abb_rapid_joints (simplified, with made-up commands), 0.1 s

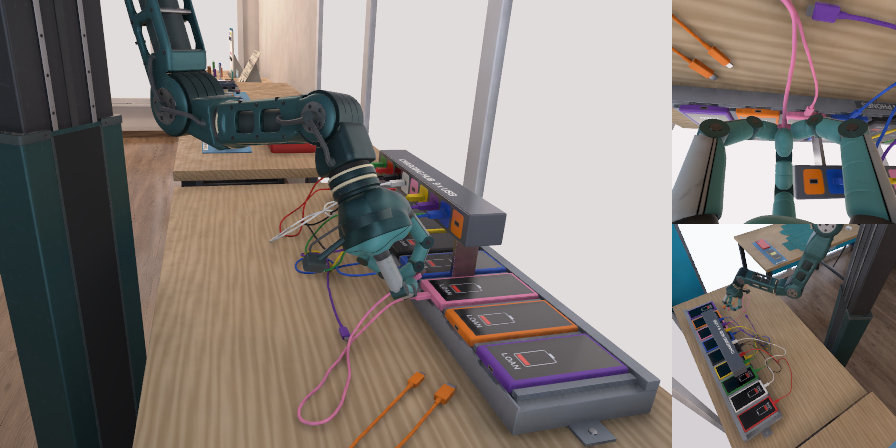R joints 18 13 87 -10 -66 -105, 555 -94 96, 45 37 -82, -23 93 29, 9, tips 0 -14 138, 14 8 138, 6 -4 128. Torso joints 805. Base. Camera 631 -717 412, -27 89 -36, 95 30 4
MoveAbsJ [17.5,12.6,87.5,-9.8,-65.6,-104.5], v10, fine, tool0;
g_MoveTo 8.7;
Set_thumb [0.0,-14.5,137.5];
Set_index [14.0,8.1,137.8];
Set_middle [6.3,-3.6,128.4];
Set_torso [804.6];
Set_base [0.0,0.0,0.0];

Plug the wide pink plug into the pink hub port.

MoveAbsJ [21.6,14.6,82.3,-8.6,-63.2,-114.4], v300, fine, tool0;
g_MoveTo 0.0;
Set_thumb [0.0,-4.5,130.5];
Set_index [3.0,-1.9,127.7];
Set_middle [-1.3,1.2,137.3];
Set_base [-0.1,0.0,0.0];
